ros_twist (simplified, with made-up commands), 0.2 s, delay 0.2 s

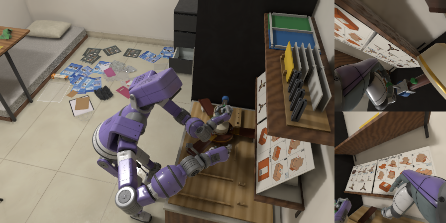R 523 -154 1185, 18 81 -56, 91 7 40, 32, tips 15 15 124, 15 79 126, 6 43 74, -10 40 66. L 516 214 1119, -4 94 34, -96 5 -26, 3, tips 18 -34 106, 18 -58 108, 7 -45 62, -10 -43 56. Base. Camera 454 -946 2181, -17 69 -71, 97 23 -1

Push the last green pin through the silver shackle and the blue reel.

right_twist: {linear: {x: 0.000, y: 0.000, z: 0.000}, angular: {x: 0.00, y: 0.00, z: 0.00}}
right_gripper: {position: 0.032}
right_thumb: {thumb_x: 0.000, thumb_y: 0.000, thumb_z: 0.000}
right_index: {index_x: 0.000, index_y: 0.000, index_z: 0.000}
right_middle: {middle_x: 0.000, middle_y: 0.000, middle_z: 0.000}
right_ring: {ring_x: 0.000, ring_y: 0.000, ring_z: 0.000}
left_twist: {linear: {x: 0.001, y: 0.002, z: 0.000}, angular: {x: 0.00, y: 0.00, z: 0.00}}
left_gripper: {position: 0.001}
left_thumb: {thumb_x: 0.000, thumb_y: 0.000, thumb_z: 0.000}
left_index: {index_x: 0.000, index_y: 0.000, index_z: 0.000}
left_middle: {middle_x: 0.000, middle_y: 0.000, middle_z: 0.000}
left_ring: {ring_x: 0.000, ring_y: 0.000, ring_z: 0.000}
cmd_vel: {linear: {x: 0.000, y: 0.000}, angular: {z: 0.00}}
